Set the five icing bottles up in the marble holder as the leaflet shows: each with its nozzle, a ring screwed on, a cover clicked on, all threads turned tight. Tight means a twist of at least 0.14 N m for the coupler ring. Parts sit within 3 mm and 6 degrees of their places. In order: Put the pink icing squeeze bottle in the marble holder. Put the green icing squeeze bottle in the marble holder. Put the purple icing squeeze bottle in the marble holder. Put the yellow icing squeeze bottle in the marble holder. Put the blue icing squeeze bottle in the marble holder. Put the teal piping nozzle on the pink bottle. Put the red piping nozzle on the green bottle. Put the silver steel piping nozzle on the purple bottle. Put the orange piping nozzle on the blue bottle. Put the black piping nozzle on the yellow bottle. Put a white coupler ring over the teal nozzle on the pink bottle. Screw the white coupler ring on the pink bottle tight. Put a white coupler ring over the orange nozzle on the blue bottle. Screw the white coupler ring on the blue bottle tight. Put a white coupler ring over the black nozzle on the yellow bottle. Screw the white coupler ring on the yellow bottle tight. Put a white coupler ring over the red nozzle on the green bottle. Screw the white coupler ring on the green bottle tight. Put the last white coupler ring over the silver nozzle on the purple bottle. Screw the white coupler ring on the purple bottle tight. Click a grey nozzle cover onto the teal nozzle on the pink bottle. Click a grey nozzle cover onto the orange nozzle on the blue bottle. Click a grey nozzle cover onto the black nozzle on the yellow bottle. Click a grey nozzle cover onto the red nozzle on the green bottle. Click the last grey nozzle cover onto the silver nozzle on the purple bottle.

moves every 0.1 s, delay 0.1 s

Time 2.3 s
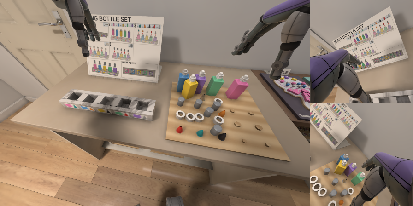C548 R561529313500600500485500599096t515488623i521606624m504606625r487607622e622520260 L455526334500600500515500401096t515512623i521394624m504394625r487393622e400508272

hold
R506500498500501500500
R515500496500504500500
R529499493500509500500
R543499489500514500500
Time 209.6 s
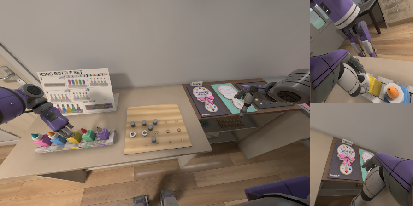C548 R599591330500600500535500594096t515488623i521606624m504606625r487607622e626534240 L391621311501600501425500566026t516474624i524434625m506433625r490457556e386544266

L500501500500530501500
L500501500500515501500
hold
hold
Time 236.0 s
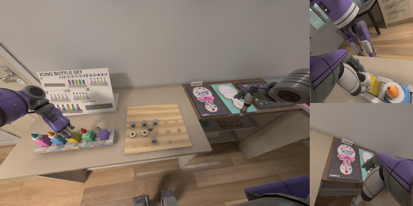C548 R599591330500600500535500594096t515488623i521606624m504606625r487607622e625534240 L391622311501600500420500560024t519475625i524434626m506437625r490457556e386545265

L499501499500507500500
L499501499499507500500
L499501499500507500500
L500500500500498500500t494466486m500513495
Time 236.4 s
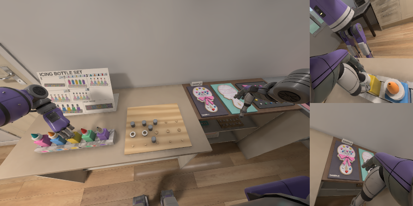C548 R599591330500600500535500594096t515488623i521606624m504606625r487607622e625534240 L391622311500600500425500567024t520474624i524434626m506437625r490457556e387545266

hold
hold
hold
Lt493466486
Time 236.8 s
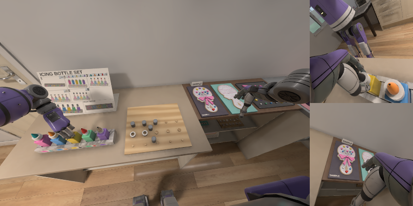C548 R599591330500600500535500594096t515488623i521606624m504606625r487607622e625534240 L391622311500600500424500565024t519474624i524434626m506436625r490457556e387545266

Lt495479494i498512497m500508497
L500500500500499500500t499496499i500502499m500502499
Lt500501500i500499500m500499500
L499500500500499500500t500501500i500499500m500498500
L499496500t499501500i500498500m500498500
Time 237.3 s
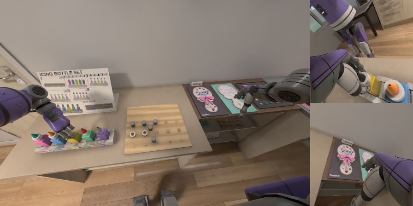C548 R599591330500600500535500594096t515488623i521606624m504606625r487607622e626534240 L392622311500600500423500564028t520476625i524432626m506435625r490457556e387545266

L500488499500499500500t499502500i500498500m500498500
L503477501501495500500t498506500i500493500m500492500r500501503
L510465504500488500500t497507499m500489499r500502506
L522462510500481500500t497504500m500492500r500503507
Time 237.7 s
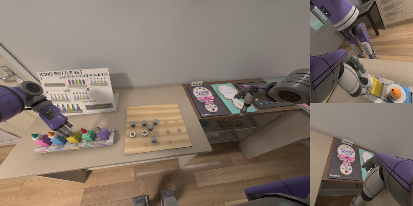C548 R599591330500600500535500594096t515488623i521606624m504606625r487607622e626534240 L392616312500600501420500559037t518480625i524427626m506429625r490458557e385543263

L537472517500475500500m500497500r500501506e494487492
L549489522500471500500t498499500r500500504e497494497
L554502524500468499500r500500503e499500498
L556510521500465499500e499504497
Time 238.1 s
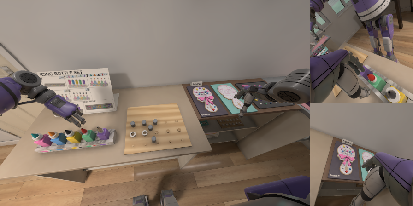C548 R599591330500600500535500594096t515488623i521606624m504606625r487607622e626534240 L408607319499600500404499527043t515483625i524424626m506424625r490459565e382538260

L559512517501463499500e498503495
L558514511501464500500i499500499e498502496
L556514505501465500500e499500498
L554512501501467499500e501498502
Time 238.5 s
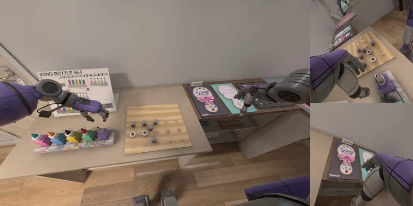C548 R599591330500600500535500594096t515488623i521606624m504606625r487607622e626534240 L432611325498600499403498476043t515482624i524425625m506424625r490460566e382539259

L548511496501472499500
L543511493501476499500e504504508
L540512492501478499500e505517506
L541519491501477499500e510533506
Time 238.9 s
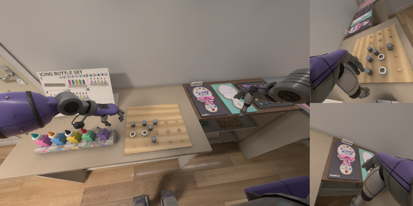C548 R599591330500600500535500594096t515488623i521606624m504606625r487607622e626534240 L451616323499600499419498441043t515482624i523424625m506424625r490460566e383539261

L541528492501475499500e516544508
L534533494501476499500
L522535496501481499500
L510527499501488500500
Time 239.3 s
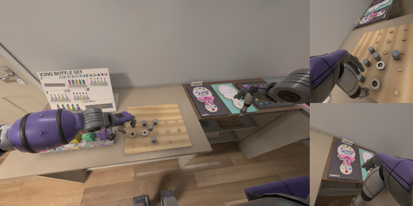C548 R599591330500600500535500594096t515488623i521606624m504606625r487607622e625534240 L466627320500600500443500418043t515482624i523424625m506424625r490460566e388554264

L503519499500493500500
L500510500
L500504500500499501500
hold
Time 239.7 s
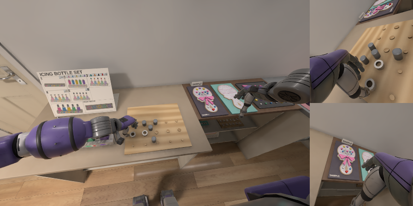C548 R599591330500600500535500594096t515488623i521606624m504606625r487607622e626534240 L467634320500600500450500413043t515482624i523424625m506424625r490460566e392562264

L500500500500500500500
hold
hold
L500505500
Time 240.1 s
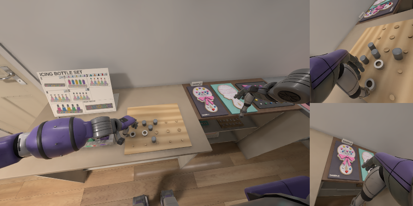C548 R599591330500600500535500594096t515488623i521606624m504606625r487607622e626534240 L467634320500600500450500413043t515482624i523424625m506424625r490460566e392562264

L500512500
L500519500
L500523500
L500522499
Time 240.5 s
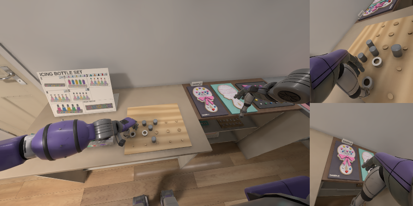C548 R599591330500600500535500594096t515488623i521606624m504606625r487607622e626534240 L467640320500600500450500413043t515482624i523424625m506424625r490460566e393564264

L500517499
L500509500
hold
hold
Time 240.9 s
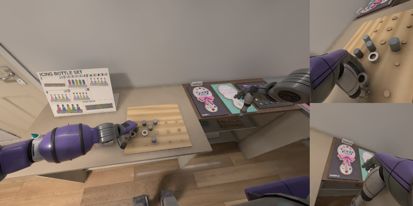C548 R599591330500600500535500594096t515488623i521606624m504606625r487607622e626534240 L467646320500600500450500413043t515482624i523424625m506424625r490460566e395568263

L500500500
Lt500495500i500504500m501505500
hold
Lm500505500
Lt500496500i500504500m500505500
Lt500496500m500505500
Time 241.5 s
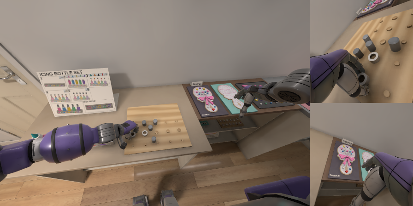C548 R599591330500600500535500594096t515488623i521606624m504606625r487607622e626534240 L467646320500600500450500413034t515478624i523428625m507429625r490460566e395568263

Lt500496500i500504500m500505500
Lt500501500i500504500m499500500
hold
Lt500494499i500501500m500503499
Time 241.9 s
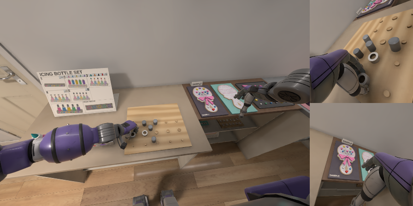C548 R599591330500600500535500594096t515488623i521606624m504606625r487607622e626534240 L467646320500600500450500413029t515476625i523432625m506432626r490460566e395568263

Lt501486497i500502499m500506498r500500497
Lt501487497
Lt501491498r500500497
L500493500500499500500t501491498i499504499r500500497
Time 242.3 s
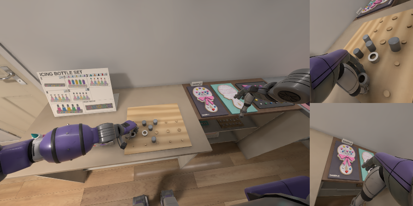C548 R599591330500600500535500594096t515488623i521606624m504606625r487607622e626534240 L467646320500600500450500413027t515474624i524431625m506433625r490460564e395568263

L500483500500498500500t500489498i499505499m500507498e495491502
L497468500500487500500r500500497e493490499
L493454499500472500500t500488497i499506499r500499497e494494496
L485446498500459500500t500487497e497498497
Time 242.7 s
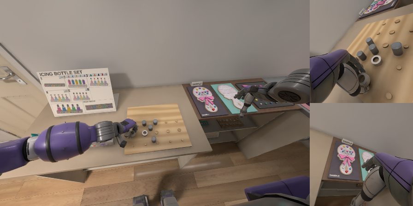C548 R599591330500600500535500594096t515488623i521606624m504606625r487607622e626534240 L467639320500600500456500410027t516474624i523431625m506433625r490460561e394566263

L477450497500453500500t501485496i499507498m500508497r500499497e501500502
L469456497500449500500t501484496m500509497e504502505
L464464497500449501500r500499498e506502507
L461473495499449501500e507503508
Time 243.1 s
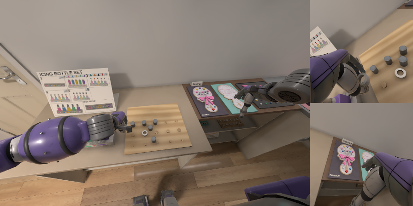C548 R599591330500600500535500594096t515488623i521606624m504606625r487607622e626534240 L458618319501600500518500402026t516474624i523432625m506433625r490459557e393565263

L459478494499449501500r500499499e507504507
L459484495499452501500e502492511
L462488496499456501500e494466518
L462490496499459501500e490450520
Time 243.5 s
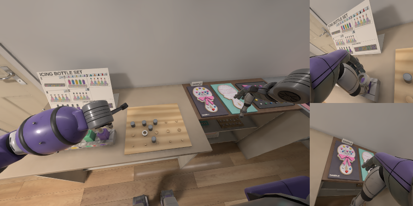C548 R599591330500600500535500594096t515488623i521606624m504606625r487607622e626534240 L442609317501600500577499437026t516474624i523432625m506433625r490458556e394565265

L456490495499456501500e488450513
L450492494499453501500e488461503
L449498494499454501500e489474496
L452506494500459500500e491484492
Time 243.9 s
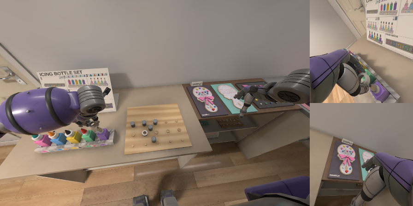C548 R599591330500600500535500594096t515488623i521606624m504606625r487607622e625534240 L424605315500600500600500493026t516474624i523432625m506433625r490457556e390546270

L467513496499471500500
L484513498500484500500
L495509499500493501500
hold
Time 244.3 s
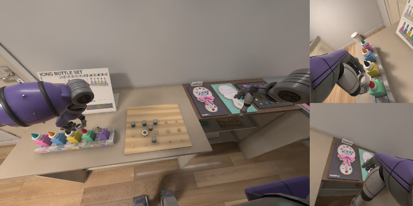C548 R599591330500600500535500594096t515488623i521606624m504606625r487607622e626534240 L410609313500600500593500536026t516474624i523432625m506433625r490457556e388544268

hold
L501502501
L501505501
L500510501
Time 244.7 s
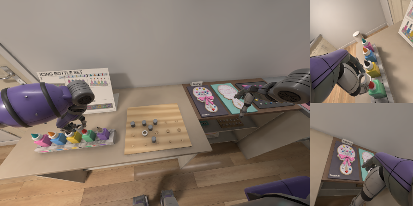C548 R599591330500600500535500594096t515488623i521606624m504606625r487607622e626534240 L410610313500600500593500538026t516474624i523432625m506433625r490457556e388544268

L500514500
L500515500
L500514500
L500512500t500484496r500499500
